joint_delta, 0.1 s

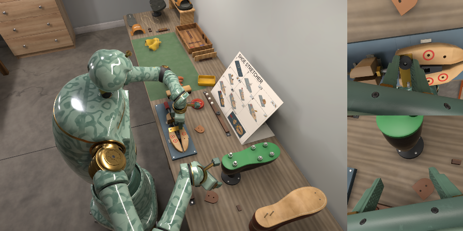R joints 68 75 -60 136 83 -74 -127, 474 -245 121, 50 29 -82, 50 -87 0, 84. L joints 74 28 -69 122 123 -138 -54, 404 88 69, 1 0 -100, -23 -97 0, 21. Torso joints 230. Base. Camera 292 -664 1015, 7 66 -75, 99 -15 -4

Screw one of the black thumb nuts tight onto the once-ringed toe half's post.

R499499500499500500499500 L495498503501495494480510 B500500500
